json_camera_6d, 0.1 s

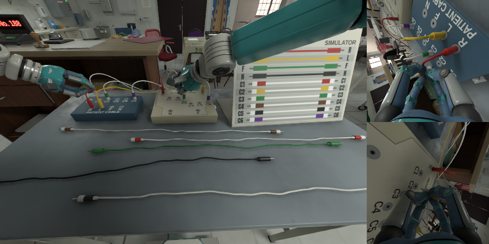R -14 -135 475, -46 8 88, 31 -92 25, 2, tips 0 -3 120, 13 0 121, 0 12 121, -5 0 122. L -355 -123 465, 57 16 80, 9 96 -26, 1, tips 0 3 120, 13 0 122, 0 -12 122, -5 0 122. Base. Head -2 41. Camera 1149, 0 -75 -66
{"right": {"position": [-0.014, -0.135, 0.475], "rotation": [-0.831, -0.389, -0.398, 0.310, -0.917, 0.250], "gripper": 0.002, "thumb": [0.000, -0.003, 0.120], "index": [0.013, 0.000, 0.121], "middle": [0.000, 0.012, 0.121], "ring": [-0.005, 0.000, 0.122]}, "left": {"position": [-0.355, -0.123, 0.465], "rotation": [0.813, -0.222, -0.538, 0.092, 0.962, -0.257], "gripper": 0.001, "thumb": [0.000, 0.003, 0.120], "index": [0.013, 0.000, 0.122], "middle": [0.000, -0.012, 0.122], "ring": [-0.005, 0.000, 0.122]}, "base": [0.000, 0.000, 0.000], "head": [-0.042, 0.722]}

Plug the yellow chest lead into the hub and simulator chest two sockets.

{"right": {"position": [-0.014, -0.131, 0.476], "rotation": [-0.839, -0.359, -0.410, 0.272, -0.928, 0.255], "gripper": 0.000, "thumb": [0.000, 0.020, 0.100], "index": [-0.021, 0.000, 0.090], "middle": [0.000, -0.021, 0.091], "ring": [0.031, 0.000, 0.084]}, "left": {"position": [-0.355, -0.117, 0.466], "rotation": [0.813, -0.213, -0.542, 0.092, 0.966, -0.241], "gripper": 0.000, "thumb": [0.000, -0.013, 0.108], "index": [-0.014, 0.000, 0.103], "middle": [0.000, 0.014, 0.102], "ring": [0.023, 0.000, 0.098]}, "base": [0.000, 0.000, 0.000], "head": [-0.040, 0.721]}
